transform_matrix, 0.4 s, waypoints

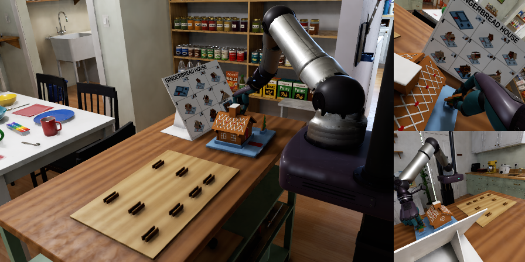R 539 -432 92, 0 9 -100, 100 -6 -1, 3, tips 15 35 124, 24 51 126, 6 54 125, -10 38 59, -21 41 54. Base. Camera -75 803 629, 52 -75 -41, -83 -55 -4
matrix: 0.064 0.998 -0.001 0.539 0.994 -0.063 0.089 -0.432 0.089 -0.007 -0.996 0.092; gripper: 0.003; thumb: 0.015 0.035 0.124; index: 0.024 0.051 0.126; middle: 0.006 0.054 0.125; ring: -0.010 0.038 0.059; little: -0.021 0.041 0.054
base: 0.000 0.000 0.000

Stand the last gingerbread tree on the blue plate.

matrix: 0.064 0.998 -0.001 0.538 0.992 -0.063 0.112 -0.429 0.112 -0.008 -0.994 0.085; gripper: 0.000; thumb: 0.016 0.048 0.121; index: 0.023 0.049 0.125; middle: 0.006 0.051 0.123; little: -0.021 0.041 0.055
